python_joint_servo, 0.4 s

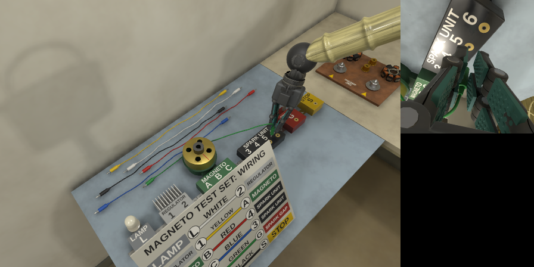R joints 134 64 16 107 -51 -51 -90, 617 -446 892, -6 39 -92, -98 -17 -1, 11. Torso joints 691. Camera 371 102 1626, 45 -38 -81, -71 -70 -7
arm.servo_j([2.339, 1.119, 0.285, 1.861, -0.890, -0.883, -1.578])
arm.gripper.move(0.011)
torso.move(0.691)

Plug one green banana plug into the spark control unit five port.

arm.servo_j([2.273, 1.110, 0.296, 1.844, -0.887, -0.835, -1.602])
arm.gripper.move(0.000)
